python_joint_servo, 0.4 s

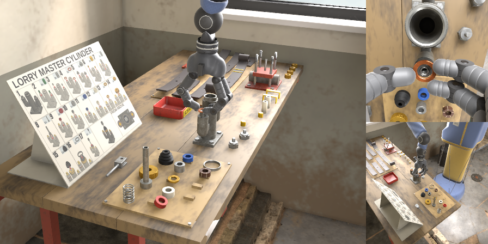R joints 114 26 -123 107 -64 13 9, 742 -108 116, 0 -1 -100, -93 36 -1, 17, tips 0 -26 159, 15 16 160, -15 11 160. Torso joints 684. Base. Camera 775 1106 629, 2 -91 -41, -100 -3 2
arm.servo_j([1.982, 0.450, -2.141, 1.865, -1.117, 0.234, 0.161])
arm.gripper.move(0.017)
arm.move_thumb(0.000, -0.026, 0.159)
arm.move_index(0.015, 0.016, 0.160)
arm.move_middle(-0.015, 0.011, 0.160)
torso.move(0.684)
base.move(0.000, 0.000, 0.000)

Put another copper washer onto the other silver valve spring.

arm.servo_j([1.989, 0.443, -2.142, 1.882, -1.126, 0.201, 0.180])
arm.gripper.move(0.002)
arm.move_thumb(0.000, -0.023, 0.158)
arm.move_index(0.015, 0.014, 0.159)
arm.move_middle(-0.015, 0.010, 0.160)
